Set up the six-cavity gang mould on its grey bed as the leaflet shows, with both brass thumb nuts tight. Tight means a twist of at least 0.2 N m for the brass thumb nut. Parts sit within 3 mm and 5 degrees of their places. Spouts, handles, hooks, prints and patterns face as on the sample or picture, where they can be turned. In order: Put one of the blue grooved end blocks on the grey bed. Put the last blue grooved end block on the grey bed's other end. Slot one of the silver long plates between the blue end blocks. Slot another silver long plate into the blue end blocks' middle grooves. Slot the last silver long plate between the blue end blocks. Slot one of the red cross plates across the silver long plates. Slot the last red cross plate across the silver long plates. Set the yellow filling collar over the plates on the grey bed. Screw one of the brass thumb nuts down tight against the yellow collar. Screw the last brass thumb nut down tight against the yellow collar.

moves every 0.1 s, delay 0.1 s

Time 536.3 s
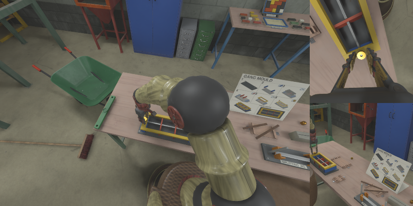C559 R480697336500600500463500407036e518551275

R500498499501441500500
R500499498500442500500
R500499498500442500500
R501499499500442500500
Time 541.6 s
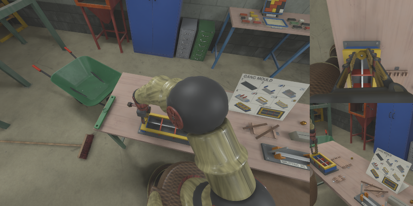C559 R479697336500600500500500600036e518551275

R502498499500445500500
R502498499500444500500
R501498499500445500500
R500498499500445500500
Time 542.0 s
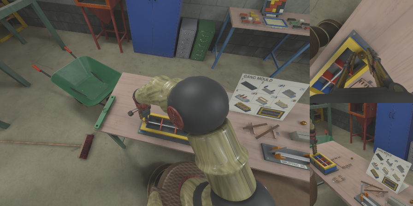C559 R480697336500600500429500570036e518551275

R500498500500445500500
R501498500500445500500
R501499499500445500500
R501499499500445500500
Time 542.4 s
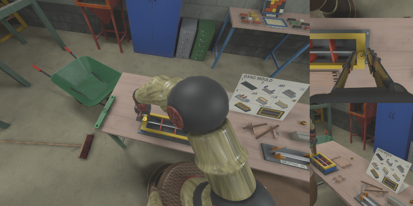C559 R480697336500600500400500499036e518551275

R501498499500445500500
R501498499500445500500
R500498499500444500500
R500498499500444500500
